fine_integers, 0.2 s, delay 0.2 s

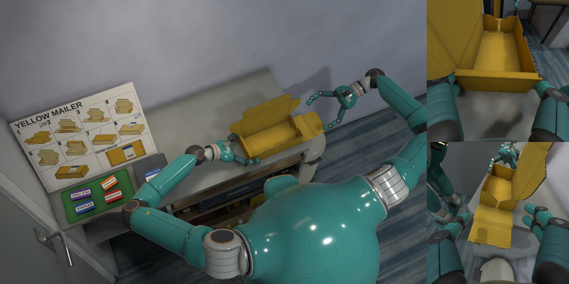R 421 -314 923, -1 91 -41, 94 15 30, 93, tips 0 -57 146, 12 53 147, -12 51 147. L 420 -31 878, 1 -88 -47, -100 -2 0, 105, tips 0 60 146, 12 -63 148, -12 -62 147. Base. Camera -247 338 2332, 45 -16 -88, -39 -92 -4
42095,-31381,92322,-12704,-18110,-11616,9268,0,-5747,14595,1152,5323,14696,-1151,5138,14654,41974,-3104,87778,15762,-15511,9424,10522,0,5973,14618,1152,-6350,14785,-1151,-6169,14721,0,0,0

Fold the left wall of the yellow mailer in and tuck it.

42039,-33103,93377,-10275,-20858,-12771,6491,0,-4552,14596,1151,3601,14693,-1152,3255,14652,42001,-3085,87767,15765,-15537,9425,9066,0,3294,14649,1151,-5047,15086,-1151,-3900,14912,5,-3,0
